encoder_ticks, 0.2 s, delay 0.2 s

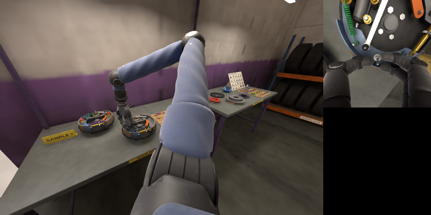R joints 7 120 -18 123 -65 19 -35, 474 -646 98, 1 0 -100, -91 41 -1, 17, tips 0 -21 159, 15 18 160, -15 18 160. Torso joints 600. Base. Head -76 27. Camera 75 -97 577, 22 -86 -46, -97 -24 0
2124,3414,1846,3445,1310,2265,1646,17,0,-21,159,15,18,160,-15,18,160,600,0,0,2048,1185,2353

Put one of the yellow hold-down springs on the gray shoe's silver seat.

2147,3431,1842,3445,1301,2289,1639,16,0,-20,159,15,18,160,-15,19,160,600,0,0,2048,1185,2353
